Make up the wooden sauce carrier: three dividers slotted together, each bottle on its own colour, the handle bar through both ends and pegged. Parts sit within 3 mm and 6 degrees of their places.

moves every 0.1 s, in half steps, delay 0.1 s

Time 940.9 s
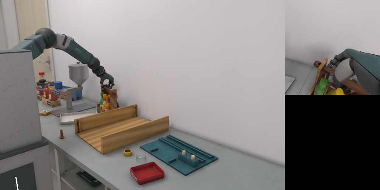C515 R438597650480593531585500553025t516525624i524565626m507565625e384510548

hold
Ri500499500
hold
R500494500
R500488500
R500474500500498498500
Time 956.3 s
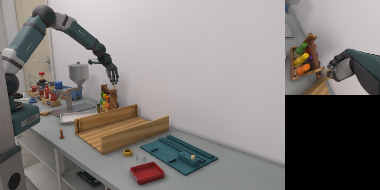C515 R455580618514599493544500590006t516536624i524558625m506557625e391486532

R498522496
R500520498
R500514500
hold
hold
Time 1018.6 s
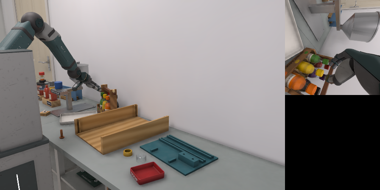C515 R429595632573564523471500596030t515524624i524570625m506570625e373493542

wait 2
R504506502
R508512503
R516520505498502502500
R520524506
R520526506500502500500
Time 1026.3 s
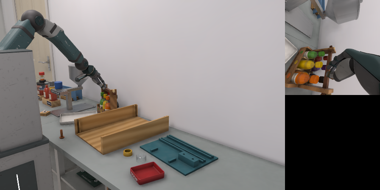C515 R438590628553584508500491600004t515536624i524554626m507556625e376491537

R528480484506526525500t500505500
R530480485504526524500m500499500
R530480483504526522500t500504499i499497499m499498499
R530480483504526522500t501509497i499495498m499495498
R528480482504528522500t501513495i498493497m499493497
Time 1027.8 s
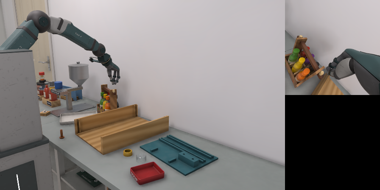C515 R455580617500600500567500574000t515541624i524550626m506550625e384492533

R500510500
R500504500
hold
hold
hold
R498510500
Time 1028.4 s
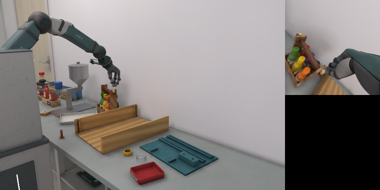C515 R456583616500600500567500574000t515541624i524550626m506550625e385493533

R498518500
R498520500
R500516498
R500510498
hold
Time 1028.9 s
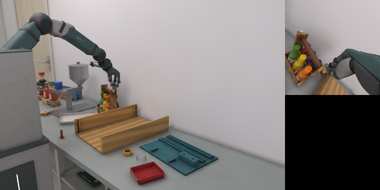C515 R456587616500600500567500574000t515541624i524550626m506550625e386494534

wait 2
R500502500
R500504500
R500508500
R500508500
R500510500
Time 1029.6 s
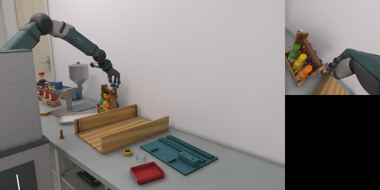C515 R456588616500600500567500574000t515541624i524550626m506550625e386495534

R500514498
R500518498
R500522498498500502500
R498524498
R498526498m500499500
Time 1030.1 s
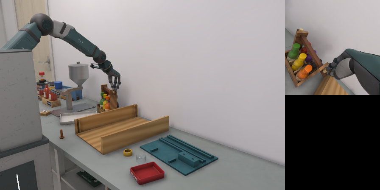C515 R456589616501600501568499574000t515541624i524549625m506550625e387495535

R498528498
hold
R496524496
R496520496t501504499
hold
Rt501503499i500501500
hold
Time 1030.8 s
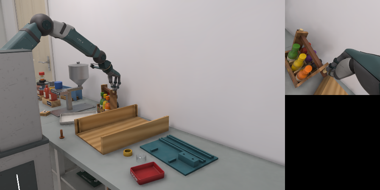C515 R456589616501600501568499574000t515541624i523548625m506550625e387495535

R498520496
hold
R498516496
R498510498498500502500
R500504500
R500494500500500500500
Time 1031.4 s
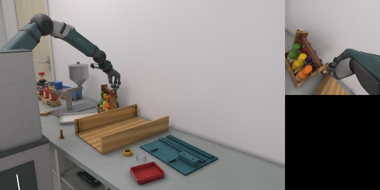C515 R456589616500600501568499574000t515541624i523549625m506550625e387495535

R496482502502498496500
R490470503505496492500t500503499
R478476504509494487500i500498499
R465492507516490481500
R457506510518488478500
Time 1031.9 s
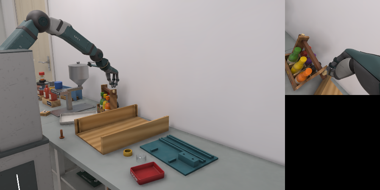C515 R453584617507600506565490576000t515541624i524550625m506550625e384492532

R455510512518486476500
R455512512521486474500
R453512512521488474500
R453512512520488476500
R453514512520488476500
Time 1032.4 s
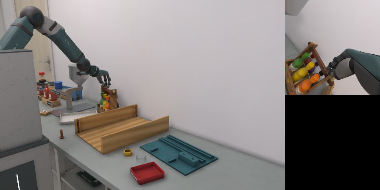C515 R442587621528592526550463578000t515541624i524550625m506550625e378488531

R453514512523488474500
R455514514523488474500
R456518516522490476500
R460530520522490476500
R469542527518490482500
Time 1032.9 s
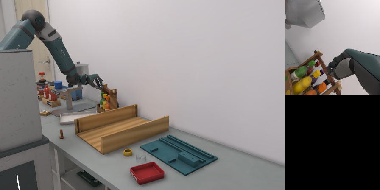C515 R431590625543577547531438573000t515541624i524550625m506550625e377491537

R483554533511494487500
R495556534507496495500
R501550528502498498500
R502538520
R501524512
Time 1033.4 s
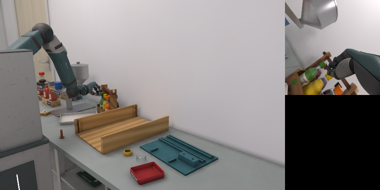C515 R429603633547570554522431569000t515541624i524550625m506550625e381505549

R501512506500500500500
R500504504
hold
hold
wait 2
R504500500
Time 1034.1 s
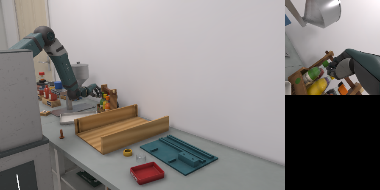C515 R429605634547570554522431569000t515541624i524550625m506550625e381508551

R508500503
R510500503
R510500503
R508500503
R508500503500500500500
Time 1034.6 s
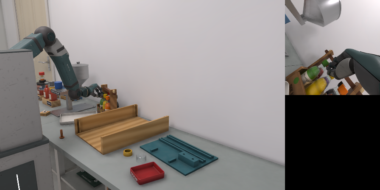C515 R431605635547570554522431569000t515541624i524550625m506550625e382509551

hold
R504498500
R500500500
R496500498
R492500497
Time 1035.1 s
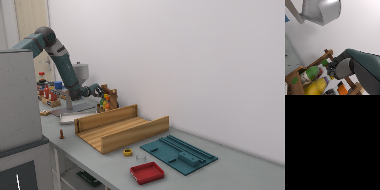C515 R431605635547570554523431569000t515541624i524550625m506550625e382509551

R492498497
R494500499
R494500499
hold
hold
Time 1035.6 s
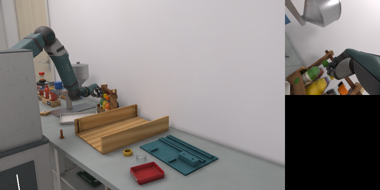C515 R430605634547570554522431569000t515541624i524550625m506550625e382508551

hold
R492496497500498500500i499499500
R482486494t500494501i501507502m501508501
R469468489498496502500t499479502i501522502m501520502
R465448485496496504500t500470501i500531501m501531501
R479424484489498507500t500472500i500527499m499523500
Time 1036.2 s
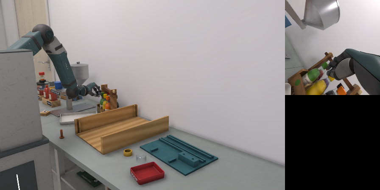C515 R426602633546570555521432570006t515536625i525556627m507557626e380505549

R499404484483502508500t501483499i498516499m499516499
R512402483481504510500i499508499m499508499
R513410485481504510500
R511426489485502511500
R509442491487502507500
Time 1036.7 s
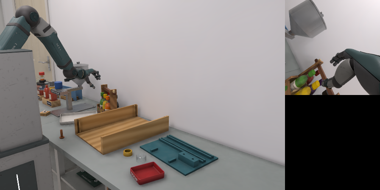C515 R425580629541580544527443578060t515509625i524584626m506584626e371485533

R507460493491502505500
R506476497
R504490498
R502496500
hold
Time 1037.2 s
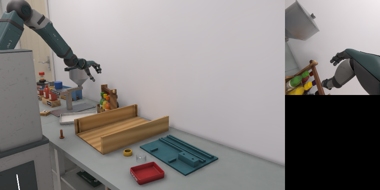C515 R427571627538584538530450581061t515508625i524585626m506585626e367480526

hold
hold
hold
hold
hold
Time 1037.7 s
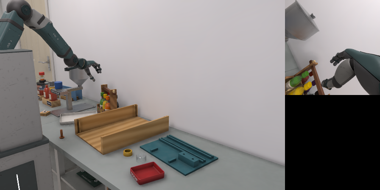C515 R427570627538584538530450581061t515508625i524585626m506585626e367480526

hold
hold
hold
hold
hold
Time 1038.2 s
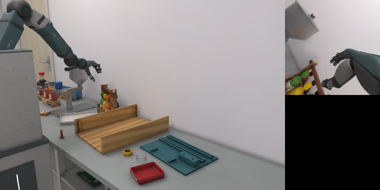C515 R427570627538584538530450581061t515508625i524585626m506585626e367480526

done
